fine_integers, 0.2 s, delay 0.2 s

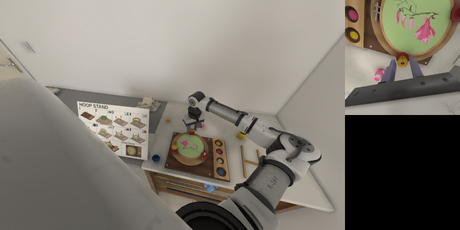R 668 234 104, 1 -1 -100, -83 55 -1, 35. Base. Camera 236 51 647, 58 45 -68, 61 -79 0
66774,23390,10413,-14837,27641,-202,3531,0,0,0

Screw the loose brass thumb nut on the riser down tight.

66723,23393,10391,-15143,27453,-175,31,20,-8,0
